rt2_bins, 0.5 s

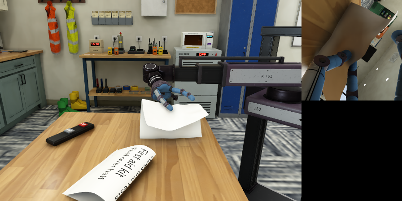R 579 -204 985, 37 86 -34, 11 33 94, 50, tips 0 -9 147, 70 40 147, -8 6 148. Camera 1148 289 1260, -65 -69 -31, -73 68 1

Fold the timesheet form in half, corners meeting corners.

0 111 112 106 111 156 127 169 128 128 128 128 128 128 128 128 128
